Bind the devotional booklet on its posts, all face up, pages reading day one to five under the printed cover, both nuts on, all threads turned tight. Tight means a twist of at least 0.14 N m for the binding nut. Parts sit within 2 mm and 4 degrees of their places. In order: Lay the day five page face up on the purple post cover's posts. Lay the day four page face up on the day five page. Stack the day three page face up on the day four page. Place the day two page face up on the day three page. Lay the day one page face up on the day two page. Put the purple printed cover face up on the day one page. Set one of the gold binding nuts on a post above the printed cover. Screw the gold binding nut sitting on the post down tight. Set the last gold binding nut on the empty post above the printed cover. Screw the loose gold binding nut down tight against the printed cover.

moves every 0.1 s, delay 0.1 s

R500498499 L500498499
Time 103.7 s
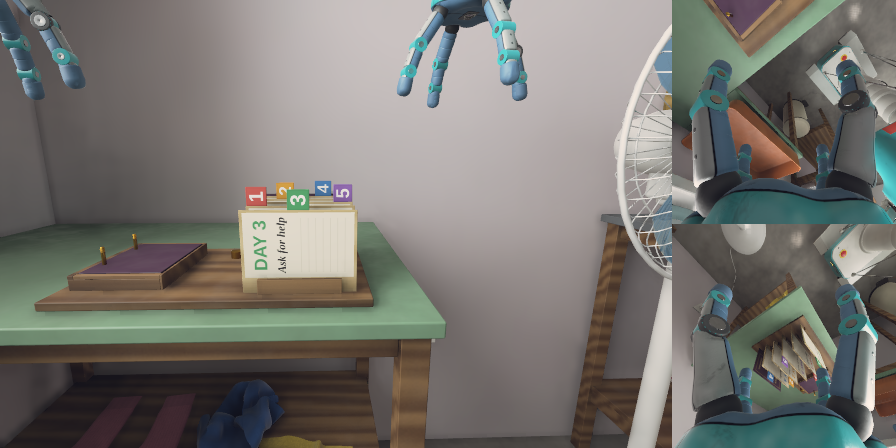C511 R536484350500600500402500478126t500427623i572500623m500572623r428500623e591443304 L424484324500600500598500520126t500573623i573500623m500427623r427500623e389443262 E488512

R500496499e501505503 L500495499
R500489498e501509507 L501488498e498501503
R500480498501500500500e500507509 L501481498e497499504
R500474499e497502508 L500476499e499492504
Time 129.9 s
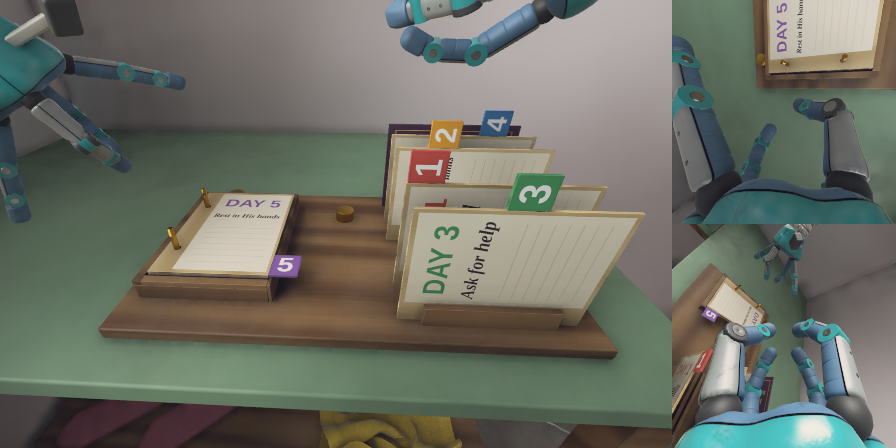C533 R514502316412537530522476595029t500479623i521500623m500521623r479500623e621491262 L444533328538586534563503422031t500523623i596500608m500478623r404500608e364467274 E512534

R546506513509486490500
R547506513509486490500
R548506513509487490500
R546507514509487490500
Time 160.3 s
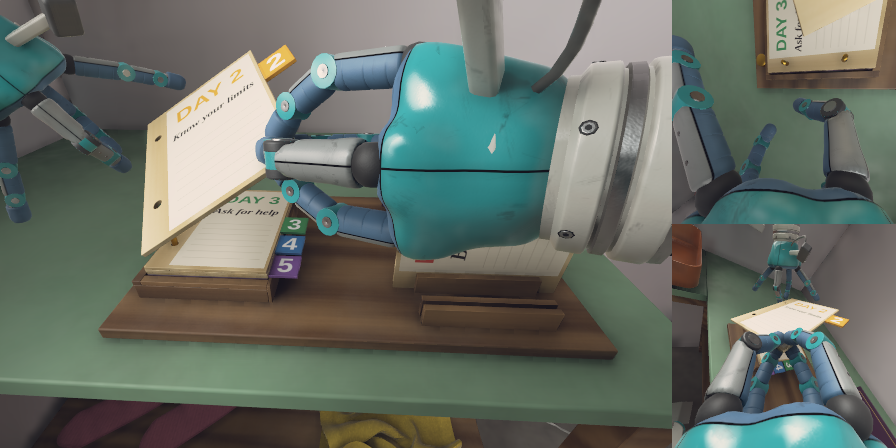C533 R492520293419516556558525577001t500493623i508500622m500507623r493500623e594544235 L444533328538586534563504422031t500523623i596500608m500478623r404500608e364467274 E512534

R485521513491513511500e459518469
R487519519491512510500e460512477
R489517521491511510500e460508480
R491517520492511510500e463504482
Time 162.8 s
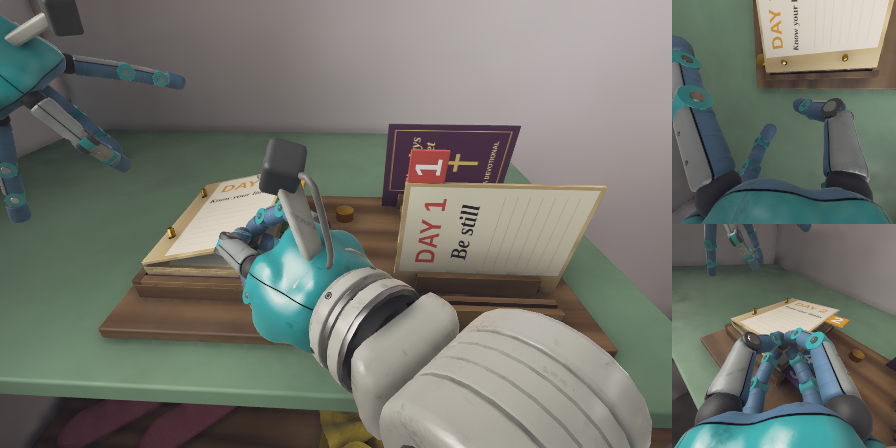C533 R483543306438516577569557544001t500493623i508500622m500507623r493500623e561554211 L444533328538586534563504422031t500523623i596500608m500478623r404500608e364467274 E512534

Ri475498481m499474481r526498481
Rt500517488i477498483m499476483r524498483
R500498500t500508495i489499493m500488493r511499493
Rt500499500i501500500m500501500r499500500
R500497500t500498500i502500500m500502500r498500500
Rt500498500i502500500m500502500r498500500
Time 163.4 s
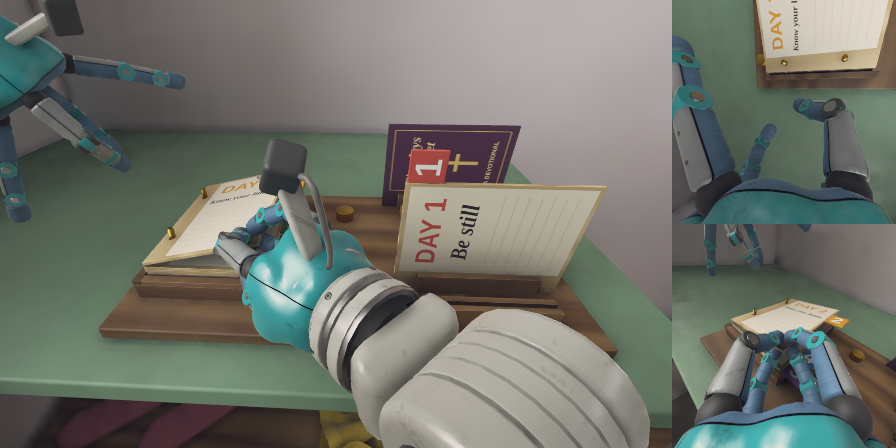C533 R483543306438516577569557544004t500491623i509500623m500509623r491500623e561554211 L444533328538586534563504422031t500523623i596500608m500478623r404500608e364467274 E512534

R501497496t500497500i503500500m500503500r497500500
R504498492501499499500t500494500i507500500m500507500r493500500
R506496488502498498500t500494500i507500500m500507500r493500500
R507493487502496497500t500496500i504500500m500505500r495500500
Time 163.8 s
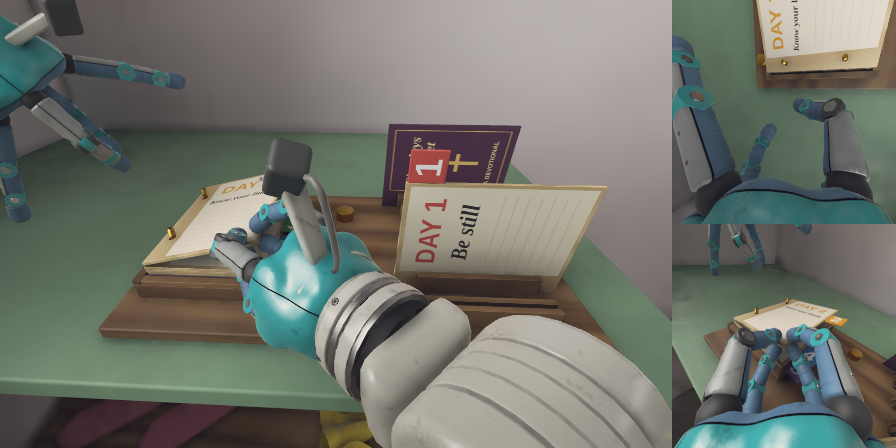C533 R484543304438516577569556545014t500486623i514500622m500514623r486500623e562554211 L444533328538586534563504422031t500523623i596500608m500478623r404500608e364467275 E512534

R503486489504493495500m500502500r498500500
R499478493507491492500e525497526
R494471495509489491500e524493538
R491468497509488490500t500498500i502500501m500502500r498500500
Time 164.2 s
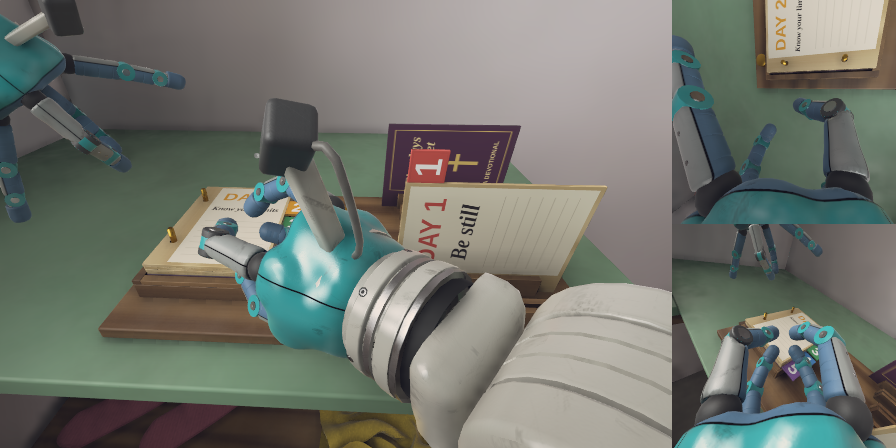C533 R484535300431516571568546557020t500483623i517500623m500517623r483500623e571553215 L444533328538586534563504422031t500523623i596500608m500478623r404500608e364467274 E512534

R491466498509487489500t500495500i504500501m500504500r496500500
R493466498510487489500t500496500m500504500r496500500
R501468500510487490500i503500500
R510470501509487490500e534466548
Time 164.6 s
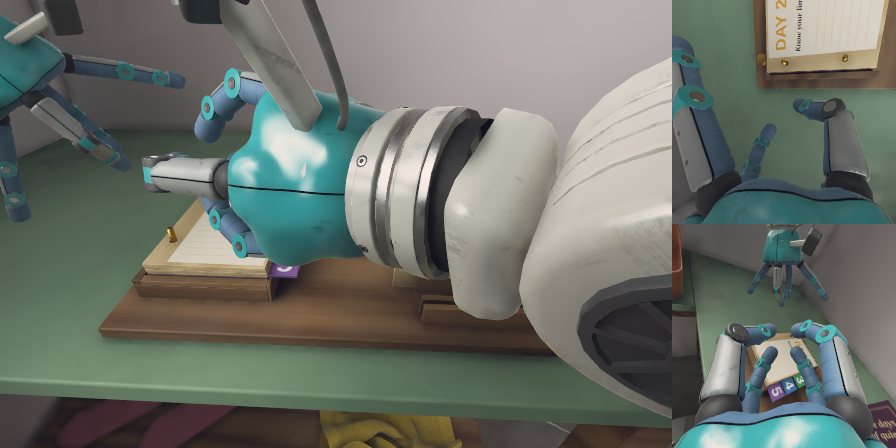C533 R481523298422517560563528573027t500480623i520500623m500520623r480500623e579547235 L444533328538586534563504422031t500523623i596500608m500478623r404500608e364467274 E512534

R520471502509487489500
R527473503510487489500
R530474504510487490500
R530473504509487490500
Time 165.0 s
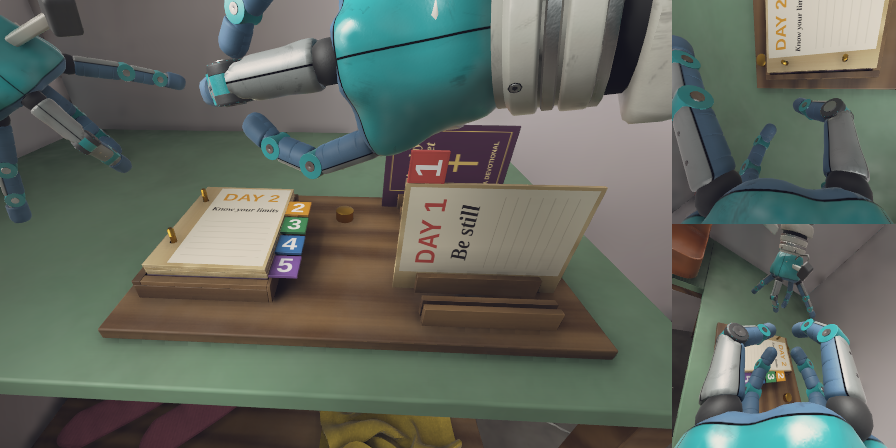C533 R490510299414523546548505588028t500479623i521500623m500521623r479500623e596530254 L444533328538586534563504422031t500523623i596500608m500478623r404500608e364467274 E512534

R532477503509487489500
R535482503509487489500
R539490503509487490500
R542497503508488491500
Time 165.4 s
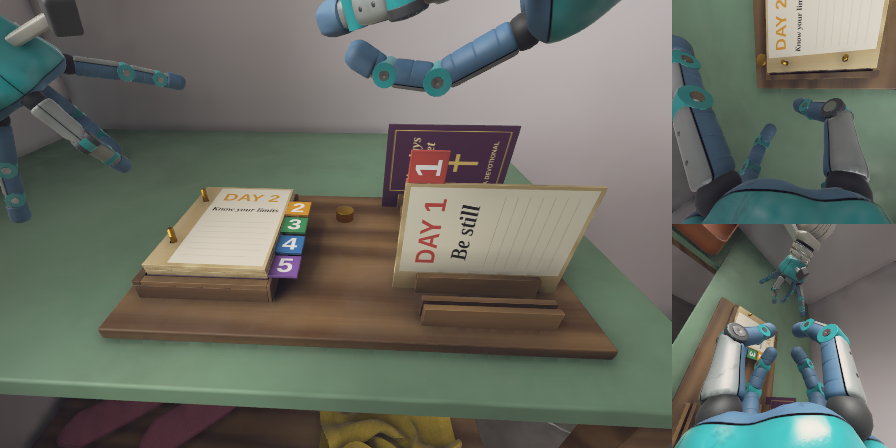C533 R504502301411532532529485595028t500479623i521500623m500521623r479500623e617503261 L444533328538586534563504422031t500523623i596500608m500478623r404500608e364467274 E512534

R545502504508488491500e530469477
R547505504509488490500e521496474
R548507501509486489500
R548507500510486489500
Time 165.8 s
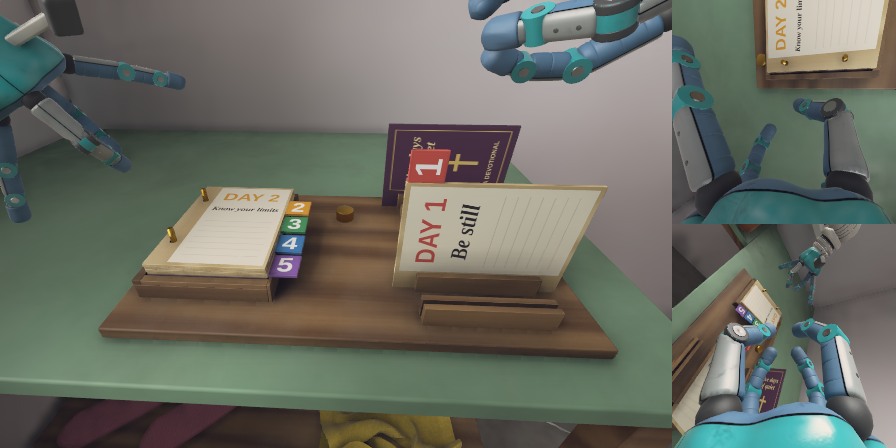C533 R524504303412542522509470595028t500479623i521500623m500521623r479500623e631489252 L444533328538586534563504422031t500523623i596500608m500478623r404500608e364467274 E512534

R548506501510486490500
R547508502509486490500
R541511502509487490500
R533516502509488490500
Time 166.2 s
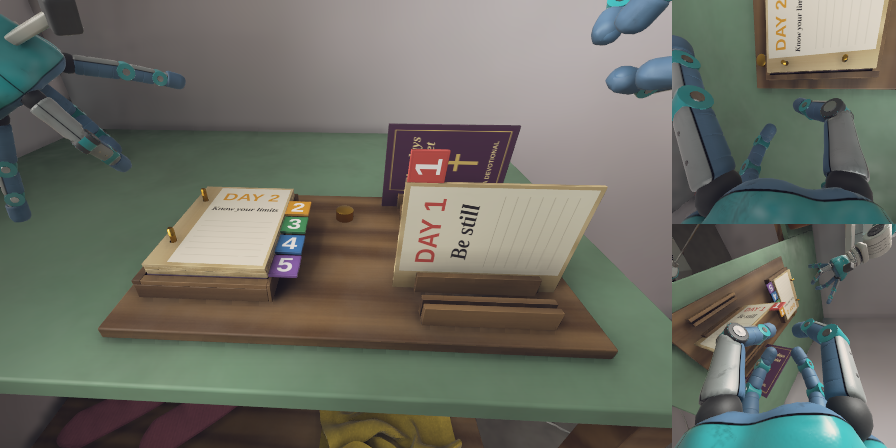C533 R545508304416552511485457589028t500479623i521500623m500521623r479500623e636490243 L444532328538586534563504422031t500523623i596500608m500478623r404500608e364467274 E512534

R524522502509488490500
R517526502509489490500
R511526502507490492500
R508523502506492493500
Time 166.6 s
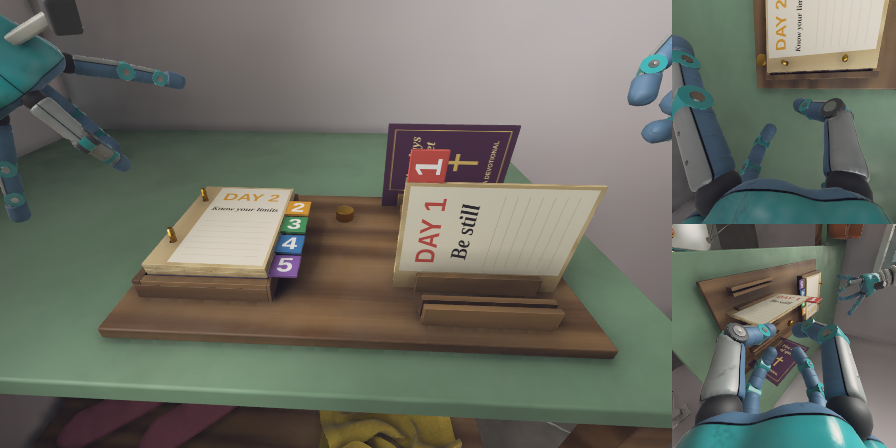C533 R555519305422563505464449578028t500479623i521500623m500521623r479500623e636492241 L444533328538586534563504422031t500523623i596500608m500478623r404500608e364467274 E512534

R505516501504494495500
hold
R500500499
hold
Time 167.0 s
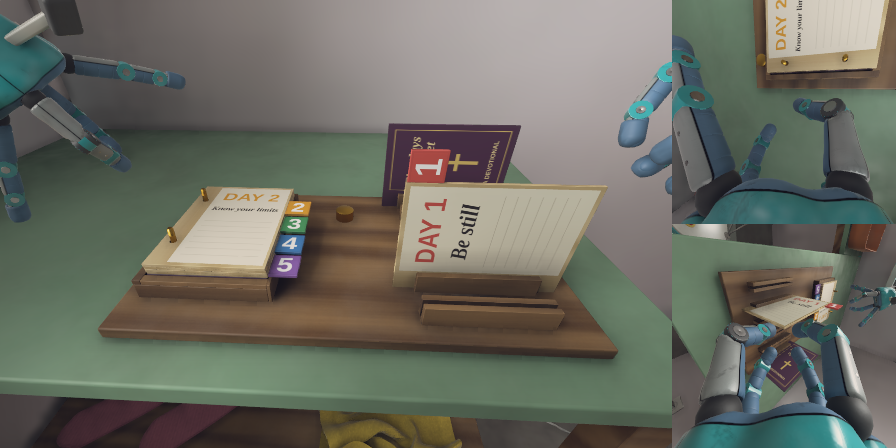C533 R557525305426567502455448573028t500479623i521500623m500521623r479500623e635494242 L444533328538586534563504422031t500523623i596500608m500478623r404500608e364467274 E512534

hold
R496502500e500498501
R492506500501500500500i499500500m500499500
R490508500t500504499i494500498m500493498r506500498
R489510500t500503500i497500500m500497500r503500500
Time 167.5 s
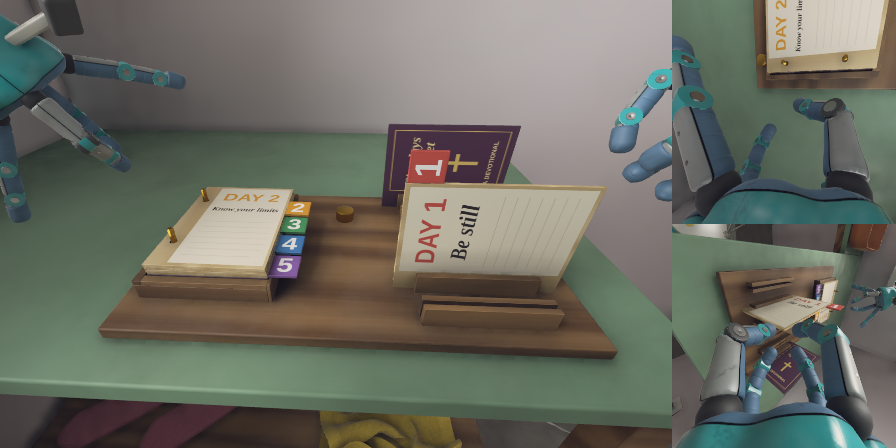C533 R556526305426567503455448573028t500479623i521500623m500521623r479500623e635494243 L444533328538586534563504422031t500523623i596500608m500478623r404500608e364467274 E512534

R488510499t500503499i495500498m500495498r505500498
R488510500t500508496i488500494m500488494r512500494
R489509500t500504501i497500501m500497501r503500501
R491507499t500501502
